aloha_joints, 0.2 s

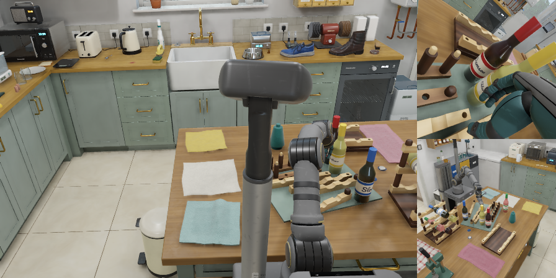R joints 1 38 -25 76 0 34 25, 606 -209 124, 1 -1 -100, 75 -66 1, 34, tips 12 16 104, 20 63 105, 5 63 105. Torso joints 579. Base. Camera -539 232 908, 86 2 -51, 0 -100 -4
[0.024, 0.655, -0.431, 1.333, -0.001, 0.588, 0.433, 0.42, 0.012, 0.016, 0.104, 0.020, 0.063, 0.105, 0.005, 0.063, 0.105, 0.579, 0.000, 0.000, 0.000]

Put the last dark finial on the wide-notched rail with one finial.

[0.145, 0.780, -0.275, 1.139, 0.063, 0.607, 0.225, 0.43, 0.013, 0.016, 0.104, 0.020, 0.063, 0.105, 0.005, 0.063, 0.105, 0.579, 0.000, 0.000, 0.000]
